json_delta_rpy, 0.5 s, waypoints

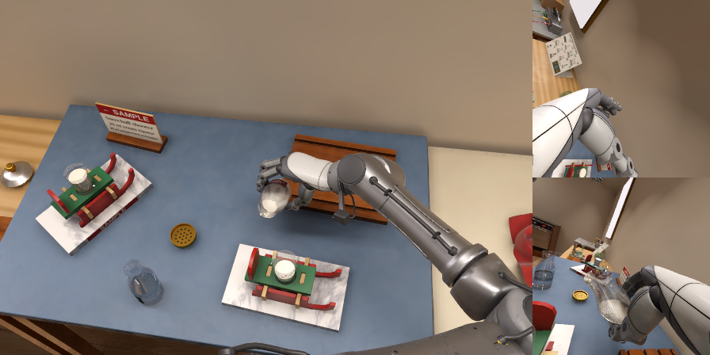R 536 -317 159, 8 46 -88, 63 66 40, 51, tips 13 16 134, 26 83 135, 7 84 135, -11 47 60. L 552 348 654, 58 -80 -17, -72 -60 35, 104, tips 9 10 133, 25 -112 135, 6 -113 135, -11 -113 131. Camera 28 -282 996, 55 -2 -83, -11 -99 -5

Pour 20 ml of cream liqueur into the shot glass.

{"right": {"position": {"x": 71.0, "y": 51.0, "z": -12.7}, "rotation": {"roll": 9.0, "pitch": 15.7, "yaw": -10.7}, "grip": 0.35, "thumb": {"thumb_x": 2.0, "thumb_y": 26.0, "thumb_z": -5.1}, "index": {"index_x": -1.7, "index_y": -11.9, "index_z": -1.8}, "middle": {"middle_x": -0.5, "middle_y": -12.8, "middle_z": -3.1}, "ring": {"ring_x": 0.0, "ring_y": -0.6, "ring_z": 0.1}}, "left": {"position": {"x": -0.3, "y": 0.3, "z": 0.1}, "rotation": {"roll": 0.0, "pitch": -0.1, "yaw": -0.1}}}
